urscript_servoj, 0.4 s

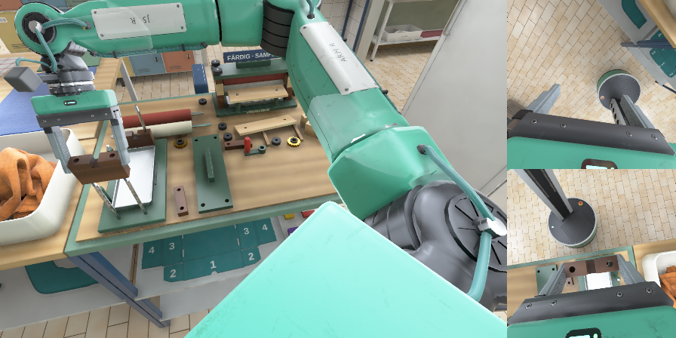R joints 105 29 -98 91 -49 89 -90, 538 -66 209, -40 24 -88, 51 86 1, 85. L joints -5 115 20 111 119 -94 28, 442 456 300, 0 0 -100, 0 -100 0, 110. Torso joints 628. Base. Head -44 47. Camera 112 -53 533, 49 -47 -73, -69 -72 0
servoj([1.8371, 0.5137, -1.7115, 1.5841, -0.8576, 1.5464, -1.5631]) # right
rq_move(59) # right
servoj([-0.0814, 2.0055, 0.3517, 1.9412, 2.0686, -1.6364, 0.4842]) # left
rq_move(0) # left
set_torso([0.628])
set_base([0.000, 0.000, 0.0000])
set_head([-0.7609, 0.8234])

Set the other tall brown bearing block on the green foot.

servoj([1.8233, 0.5142, -1.7153, 1.5860, -0.8689, 1.5353, -1.5675]) # right
rq_move(82) # right
set_base([0.000, 0.000, -0.0002])
